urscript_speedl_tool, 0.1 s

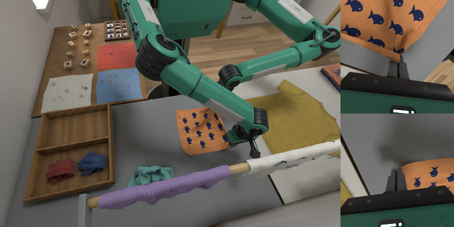R 293 655 249, 0 100 -1, -97 0 -23, 2. L 248 653 452, 1 100 1, -47 -1 88, 2. Base. Camera 719, 2 85 52, 100 -3 0

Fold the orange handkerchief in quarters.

speedl(in_tool([-0.020, 0.055, -0.071, 0.12, 0.02, 0.17]), a=5) # right
rq_move(255) # right
speedl(in_tool([0.031, 0.023, -0.075, 0.01, -0.25, -0.01]), a=5) # left
rq_move(254) # left
set_base([0.000, 0.000, 0.00])
